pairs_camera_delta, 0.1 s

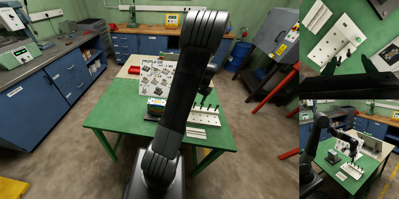R 322 0 776, 0 72 70, -66 -53 54, 68. Base. Camera 1538, 0 -71 -70

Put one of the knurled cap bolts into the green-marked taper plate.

position x=+0 y=+5 z=+5 rotation rx=+0.4 ry=+0.0 rz=+0.0 grip=-40
